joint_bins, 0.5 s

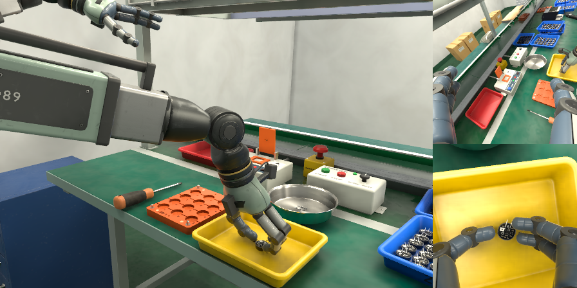R joints 25 75 52 0 -55 71, 542 -401 10, 32 -15 -93, -13 -98 12, 23, tips 0 -21 130, 12 17 130, -12 22 131. L joints 2 108 30 53 -68 12, 614 7 391, 55 -72 -41, -83 -45 -33, 126, tips 0 75 145, 12 -74 147, -12 -74 147. Torso joints 597. Camera 45 -719 371, 72 63 -28, 66 -75 1

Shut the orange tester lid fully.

125 141 125 127 115 131 49 128 128 128 128 129 128 128 128 128 128 128 128 128 128 128 255 128 128 128 128 128 128 128 128 128 128
